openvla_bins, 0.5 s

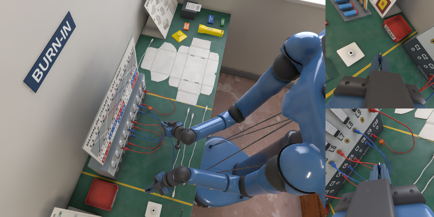R 10 90 1238, -49 -20 85, 85 -35 40, 11. L -67 410 1115, -69 50 52, -47 -86 19, 11. Base. Camera 2066, 2 -43 -90

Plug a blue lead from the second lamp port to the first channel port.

77 170 70 114 81 70 0 99 110 111 148 152 196 0 128 128 128
